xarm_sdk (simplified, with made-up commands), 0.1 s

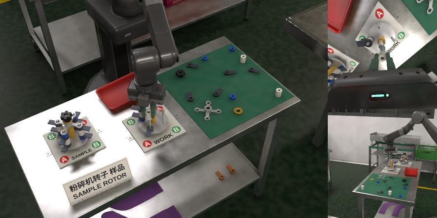R 654 -255 826, -1 0 -100, 73 69 0, 20. Base. Camera 1450 -664 1802, -59 35 -73, 54 84 -3
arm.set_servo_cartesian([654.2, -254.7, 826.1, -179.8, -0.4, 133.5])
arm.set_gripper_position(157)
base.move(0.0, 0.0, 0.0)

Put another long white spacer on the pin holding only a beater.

arm.set_servo_cartesian([654.5, -254.5, 803.4, -179.8, -0.4, 133.5])
arm.set_gripper_position(110)
